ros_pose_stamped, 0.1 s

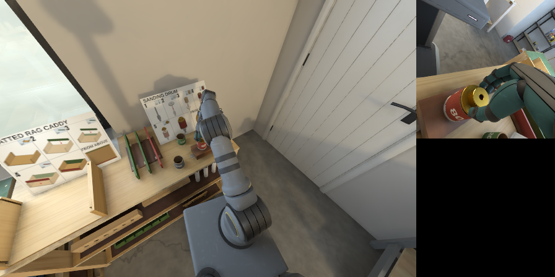R 500 11 141, 1 -1 -100, -68 73 -1, 37, tips 13 14 105, 20 64 106, 5 64 105. Base. Camera 13 134 726, 61 -20 -77, -32 -95 0
pose: {position: {x: 0.4997, y: 0.0105, z: 0.1410}, orientation: {x: -0.366, y: 0.931, z: -0.004, w: 0.002}}
gripper: {position: 0.0371}
thumb: {thumb_x: 0.0127, thumb_y: 0.0143, thumb_z: 0.1049}
index: {index_x: 0.0197, index_y: 0.0637, index_z: 0.1057}
middle: {middle_x: 0.0050, middle_y: 0.0644, middle_z: 0.1053}
base: {forward: 0.0000, left: 0.0000, turn_left: 0.000}

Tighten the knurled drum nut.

pose: {position: {x: 0.4989, y: 0.0100, z: 0.1419}, orientation: {x: -0.366, y: 0.931, z: -0.004, w: 0.002}}
gripper: {position: 0.0272}
thumb: {thumb_x: 0.0127, thumb_y: 0.0200, thumb_z: 0.1049}
index: {index_x: 0.0197, index_y: 0.0577, index_z: 0.1057}
middle: {middle_x: 0.0050, middle_y: 0.0594, middle_z: 0.1053}
base: {forward: -0.0001, left: 0.0000, turn_left: 0.000}
